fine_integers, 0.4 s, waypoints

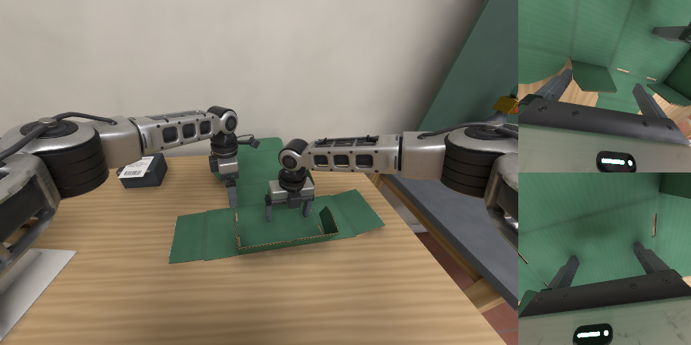R 494 -101 15, 0 0 -100, 12 -99 0, 100. L 551 65 70, -9 -1 -100, -97 -22 9, 110. Base. Camera 122 -3 470, 78 -3 -62, -4 -100 0
49411,-10105,1470,-31354,-1936,77,9972,55110,6471,6959,23980,-19259,-896,11000,0,0,0

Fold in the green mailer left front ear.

49616,-10124,-731,-31291,-1666,55,9971,50719,5758,9799,23260,-18623,-2325,11000,-9,23,9
